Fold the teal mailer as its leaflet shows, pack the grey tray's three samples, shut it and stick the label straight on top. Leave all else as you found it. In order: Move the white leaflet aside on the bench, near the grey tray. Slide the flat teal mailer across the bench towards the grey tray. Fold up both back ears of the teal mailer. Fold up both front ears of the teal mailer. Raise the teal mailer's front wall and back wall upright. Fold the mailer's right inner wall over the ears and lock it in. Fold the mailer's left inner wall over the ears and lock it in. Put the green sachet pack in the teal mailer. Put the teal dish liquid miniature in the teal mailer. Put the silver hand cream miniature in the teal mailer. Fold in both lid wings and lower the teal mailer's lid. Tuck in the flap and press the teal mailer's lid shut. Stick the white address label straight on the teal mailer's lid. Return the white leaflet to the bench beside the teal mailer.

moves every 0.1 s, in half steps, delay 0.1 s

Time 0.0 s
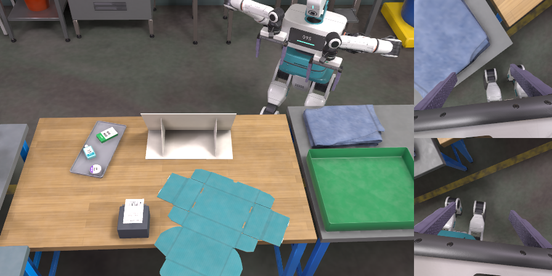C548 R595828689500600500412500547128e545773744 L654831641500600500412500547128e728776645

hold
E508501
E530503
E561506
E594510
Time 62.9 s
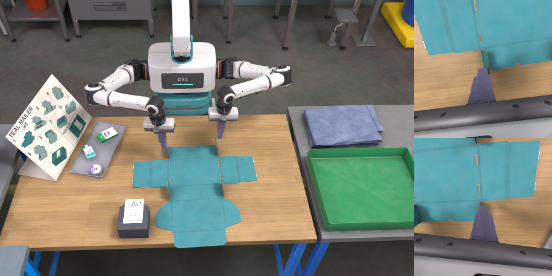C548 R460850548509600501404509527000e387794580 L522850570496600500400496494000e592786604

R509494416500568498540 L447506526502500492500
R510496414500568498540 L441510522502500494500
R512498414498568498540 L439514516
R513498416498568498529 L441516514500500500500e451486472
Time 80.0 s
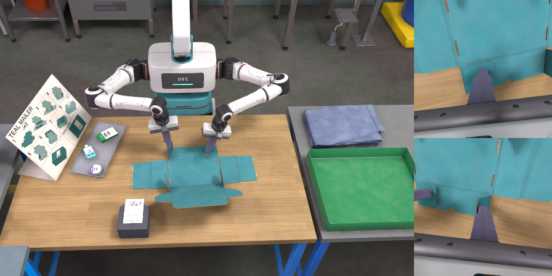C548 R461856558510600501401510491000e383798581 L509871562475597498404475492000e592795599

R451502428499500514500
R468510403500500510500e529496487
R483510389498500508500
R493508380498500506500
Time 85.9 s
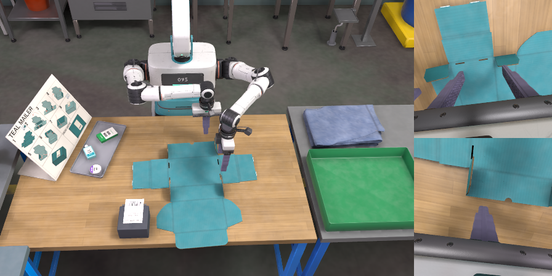C548 R508853578500600500400500492000e433789576 L525844526493600500509500400091e569780590

hold
L501502466496500500500
L505506434494500500500
R500504500496500500500 L505514430494500500500
R502506500492498500500 L504520440492500498500
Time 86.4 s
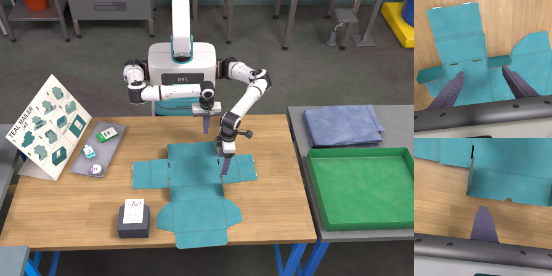C548 R508853578500600500400500492000e433789576 L525845517493600497509498400091e562784586

R506510500492498500500 L504526454
R508514502492500498500 L503538464
R512518500492500498500 L503562480500500500500
R514518501492500500500 L500582494502500500500e502532490
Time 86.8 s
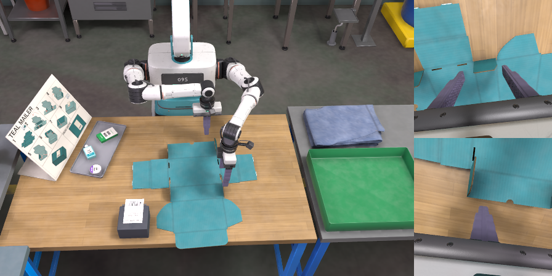C548 R509856578501600493400500491000e434789577 L526853508494600495509495401091e557790581

R518518501490500500500 L500584502504500500500e504530492
R520516501492500500500 L500574506504500502500
R536516495496500500500 L500556506504500502500
R550514490 L500538506504500500500
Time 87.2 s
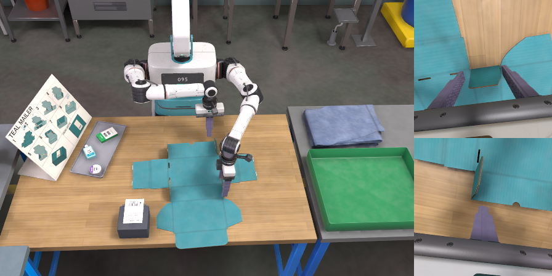C548 R513859578501599487400500491000e440789578 L526870509493600498509498400091e558797580

R536508493 L500518504
hold
hold
hold
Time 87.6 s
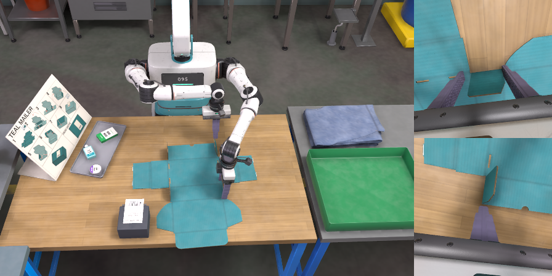C548 R520861577501599487400500491000e444791579 L526872509493600499509499400091e558798579

R500506488504500498500
R503512476506500498500 L500510502
R503506468498500500500
R504494462486500499500
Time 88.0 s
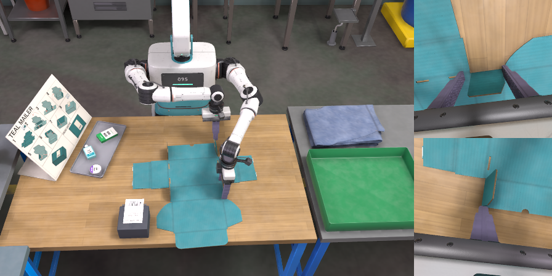C548 R520862575502599490400501491000e444792578 L526872509493600499509499400090e558798579

R502484454476500499500
R500484448468502497500
R502490444464502497500
R502494444464502499500
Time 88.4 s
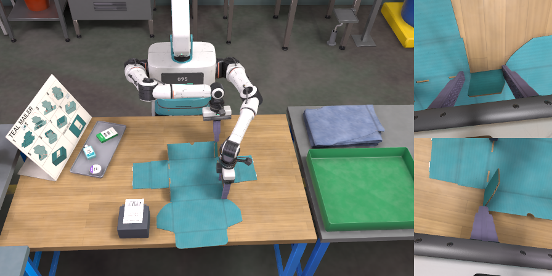C548 R521857568504596472400501490000e444786580 L526872509493600498509499400090e558798579

R502498444464500499500
R502500446468500499500
R502508452476500499500
R502512460484500499500 L500508502
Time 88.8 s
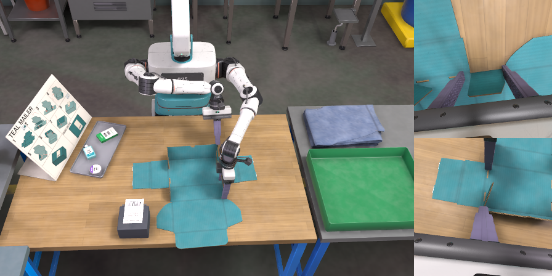C548 R522853558506586450400501490000e445782583 L526872509493600499509499400090e558798579

R501518470 L500492496
R501520474 L498474492500500500500
R499522476 L498466494494500500500
L498472502490500500500
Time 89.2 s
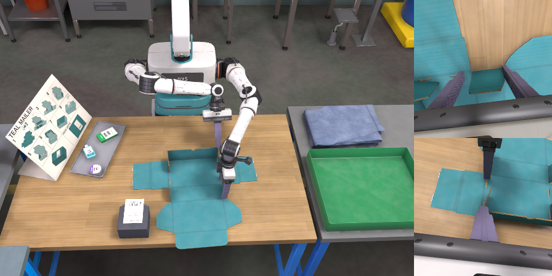C548 R523853554506584445400501490000e445783583 L526868508493600498509498400091e558796580

L500484504492500500500
hold
hold
hold
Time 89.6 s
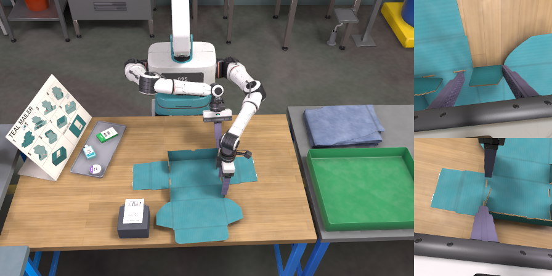C548 R523853554506584445401501490000e445783582 L526865509494600493509493401091e561793582

hold
hold
L500506494
L500508494
hold
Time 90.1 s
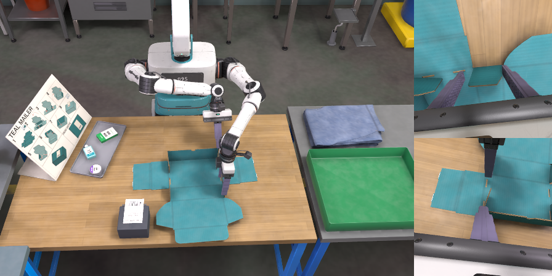C548 R523853554506584445401501490000e445783582 L526866509494600493509494401091e560793581

hold
L504492504502500500500
L503482516504500502500
L501478530506502504500
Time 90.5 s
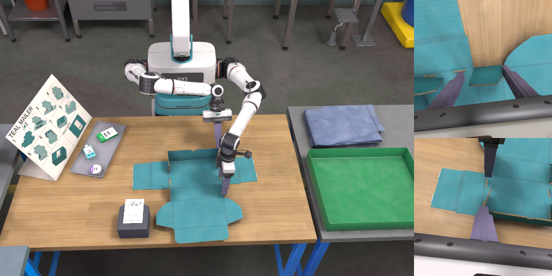C548 R523853554506584445401501490000e445782582 L526863510493600494509494401091e562792582

L498480540508502504500
L498480544510500504500
L498484546512500504500
L498492548
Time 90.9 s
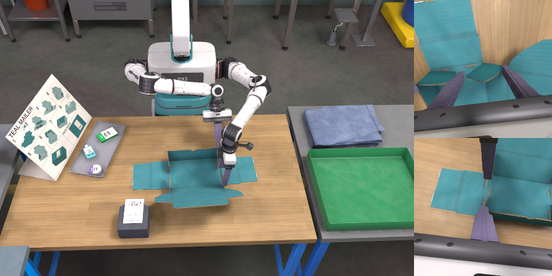C548 R523853554506584445401501490000e445783582 L525856518490599496509497400091e568787586

L498498550508502502500e529482523
L500506552506500504500e533484525
L500512548506500504500
L500518542
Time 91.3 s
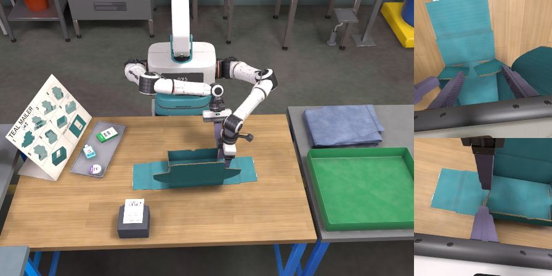C548 R523853554506583445401501490000e445783583 L525854528487599496508497400091e576783592

L501522534508500502481
L503526526
L507530522
L507532520
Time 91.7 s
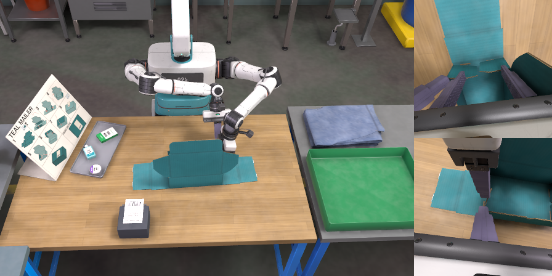C548 R523853554506583445401501490000e445783582 L525855533485599496509497400072e580783595

hold
hold
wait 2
L506524510516500497500
L504520510524498499500
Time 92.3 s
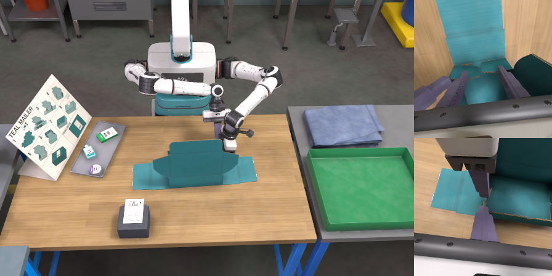C548 R523853554507583445401501490000e445783583 L525855533485599496509497400072e580783594

L500520510520488499500
L498524510512480498500
L500528510502484496500
L502532510496494496500
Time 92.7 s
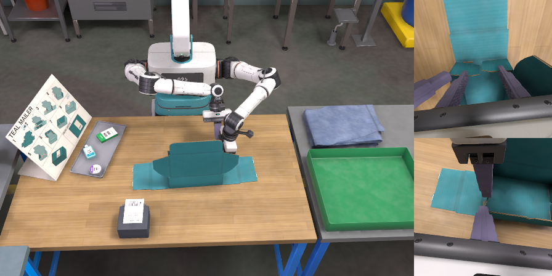C548 R523853554506583445401501490000e445783583 L524855533484599499518502402073e579783594

hold
L504530508506500498500
hold
hold
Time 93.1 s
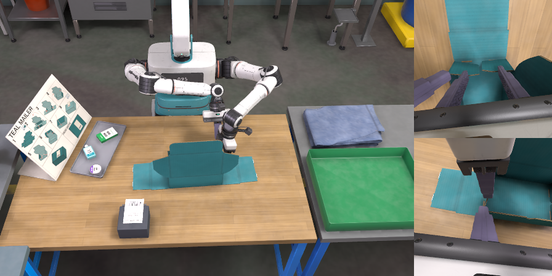C548 R523853554506583445401501490000e445783582 L523855533485599495520498402071e580782595

L504532508
R496518488 L506534508
R494496508
R485472531504502502500 L508536510506500496509
R458462540514500503500 L508536510504502496500
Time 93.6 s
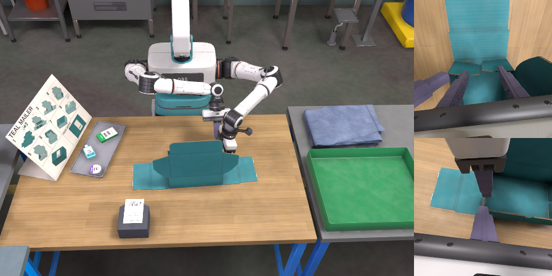C548 R521851557506584446400501491000e444781583 L523855534485599495520498402071e580783595

R427470533528500503500 L508538510504506496500
R395484520534502503500 L508538510506508496500
R375492511534502503500 L508540512506508494500
R378498499530500503500 L508542512504508494500
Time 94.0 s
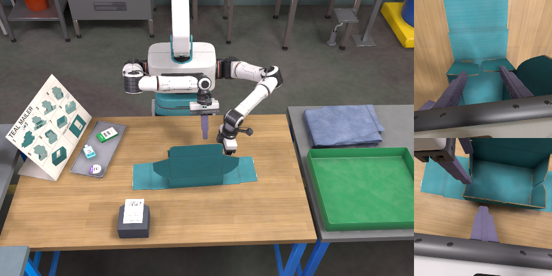C548 R500846562504594465400501491000e422780579 L524854533484599496517499401079e580783595

R386502491526500503500e390516495 L509542512504510494500
R391506484524500505500 L510542512504510494500
R391506482522500505500 L509544514504510494500
R393508478522500503500 L509544514504510494500
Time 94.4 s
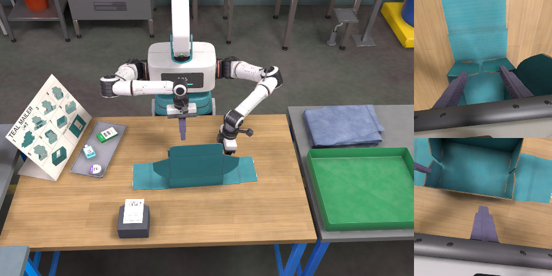C548 R475846560503598482400501491000e399785579 L524854534484599497513499401078e580783595

R395508476522500503500 L509544514504510494500
R397510474522502505500
R399512470520502505500e439520524
R396520454
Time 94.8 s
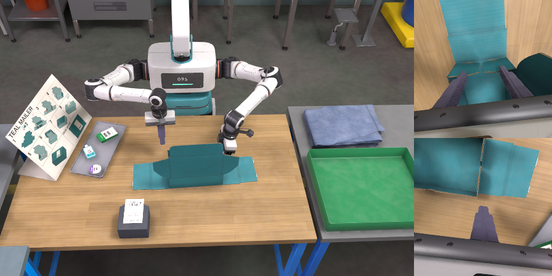C548 R452848554501600498400501492000e382791583 L524854534484599498510499401078e580783595

R390530437
R391546421
R398556410
R419562415
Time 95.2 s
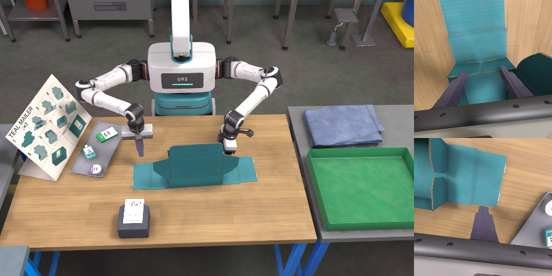C548 R428857538501600500400501492000e372799588 L524854534484599498510499401078e580783595

R443562428
R470560449
R491556468
R503540482
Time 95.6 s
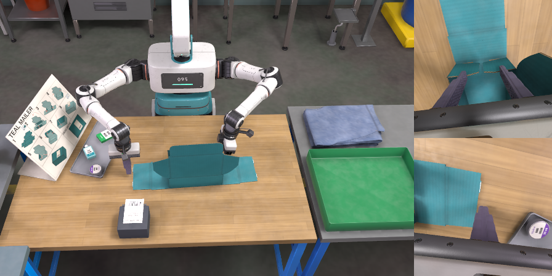C548 R419870527501600500400501492000e373805586 L524854534484599498510499401078e580783595

R504522492500500500500
R504510498
hold
hold
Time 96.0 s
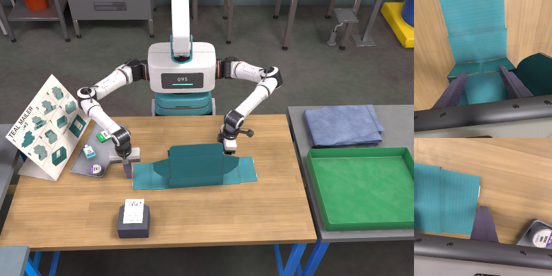C548 R420873526501600500400501492000e373807585 L524854534484599498510499401078e580783595

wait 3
R504502496
Re502492500
hold
hold
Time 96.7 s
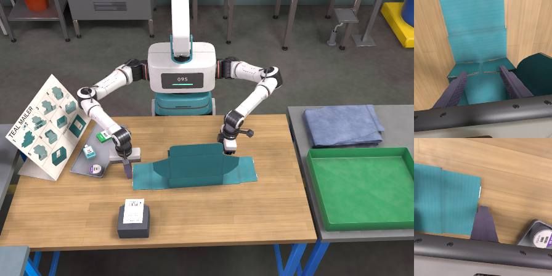C548 R420873526501600500400501492000e374805585 L524854534484599498510499401078e580783595

hold
R512502498 L508544512502504496497
R522502499500498502500
R520498499
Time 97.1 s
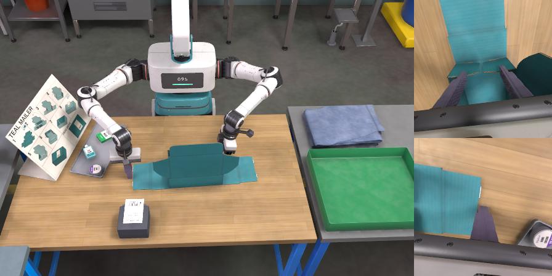C548 R421873526500600500400500492000e375805584 L524854534484599498510499400078e580783595

R520492499
R522482499 L506544512
R526470501
R532464501
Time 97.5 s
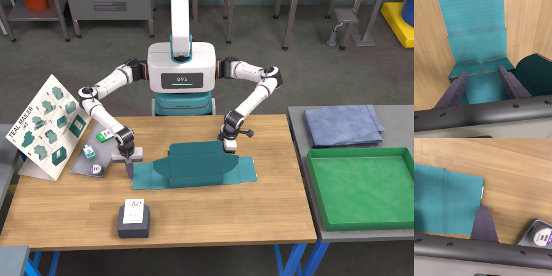C548 R422870526498600499400498492000e376804584 L524855534484599498510499400074e581783595

R536464501
R540466502
R546470502
R546480502
